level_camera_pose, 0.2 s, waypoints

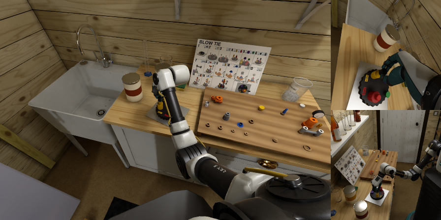R -28 520 552, 1 100 6, -66 -4 75, 15, tips 16 31 124, 24 61 125, 7 59 125, -10 43 56, -22 42 51. Base. Head -21 48. Camera 1548, 0 75 67, 100 0 0
R493630388501600506434496575015t500500500i500500500m500500500r500500500l500500500 B500500500 E500500

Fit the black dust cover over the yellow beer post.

R493631388501600506434496575000t501516495i498493497m499492496r499499500l501499501
